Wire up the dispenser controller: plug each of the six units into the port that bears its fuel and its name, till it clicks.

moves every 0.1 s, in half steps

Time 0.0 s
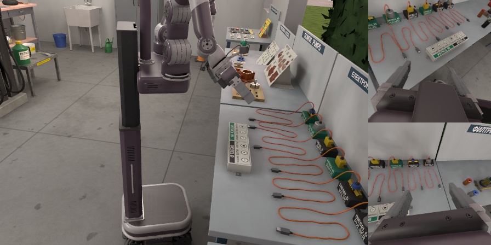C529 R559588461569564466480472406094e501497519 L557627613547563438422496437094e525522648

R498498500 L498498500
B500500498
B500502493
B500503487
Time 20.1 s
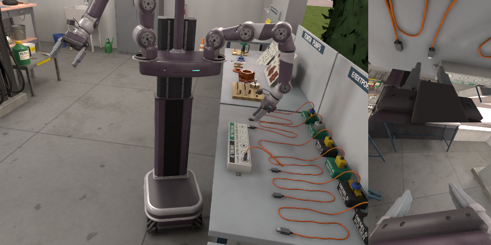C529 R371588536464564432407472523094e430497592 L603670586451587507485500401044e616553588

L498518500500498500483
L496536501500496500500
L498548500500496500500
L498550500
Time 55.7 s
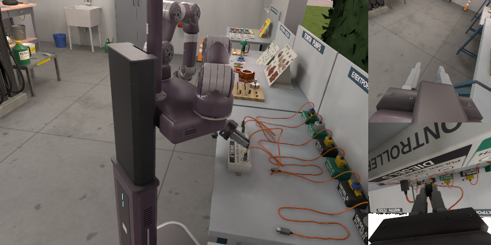C529 R579664509581543460545500589017e531570528 L494639632477558578596500528044e503537580

hold
R500498498
hold
hold
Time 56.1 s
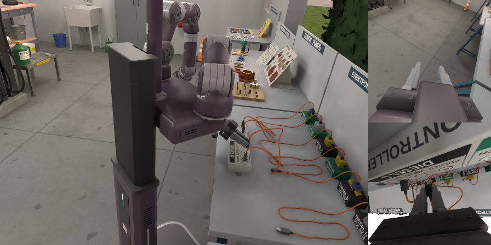C529 R579663509581543460545500589017e531570528 L494639632477558578596500528044e503537580

hold
hold
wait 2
R493502492
R488504489
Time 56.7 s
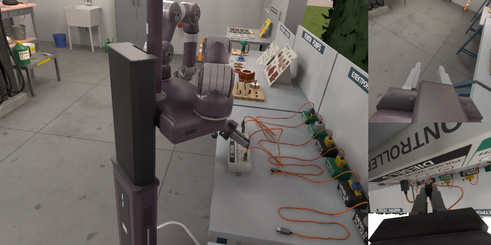C529 R579664508581543460545500589017e531570528 L494639632477558578596500528044e503537580

R486504487
R486506489
R491510492500498500500
R497512495
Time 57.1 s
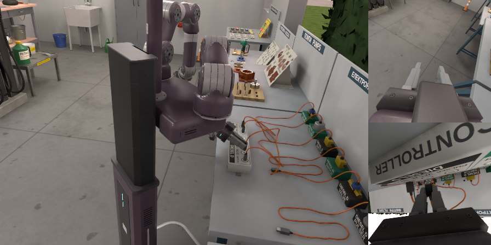C529 R576666507581543460544500590017e528572528 L494639632477558578596500528044e503537580

R500510498
R500508498
R500508498
R498508498
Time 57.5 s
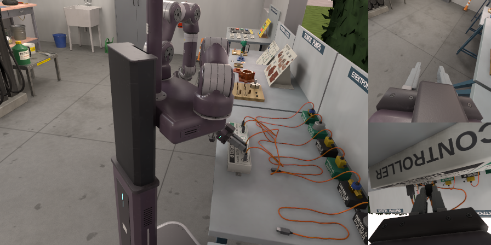C529 R576667507581542460544500590017e528574528 L494639632477558578596500528044e503537580

R499506496502500500500
hold
hold
R501510496501500504500
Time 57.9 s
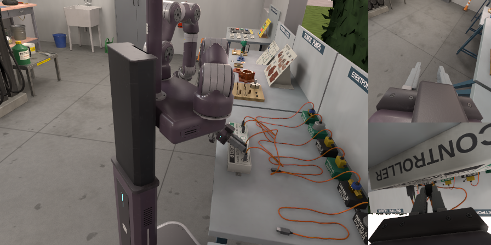C529 R576668507582542461544499590017e528575528 L494639632477558578596500528044e503537580

R501514496503500505500
R501520496503500507500
R503524497504500509500
R503526497504502511500
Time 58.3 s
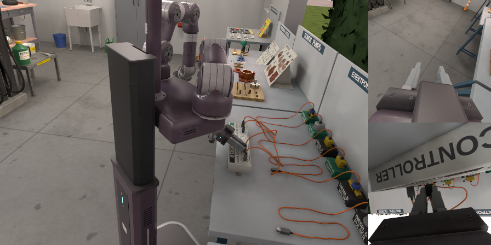C529 R576669507582542461544498590017e528576528 L493639632477557579596500528044e503537580

R503528497
R503526495504500511500
hold
hold
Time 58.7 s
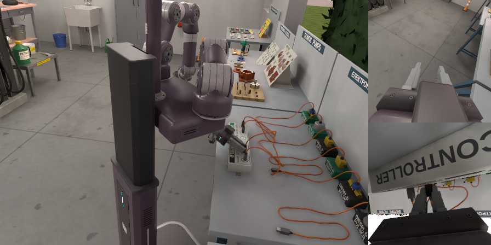C529 R576669507582542461544499590017e528577528 L493639632477558579596500528044e503537580

hold
hold
R501512496503500507500
R501504496501500504500
R501500496502500502500
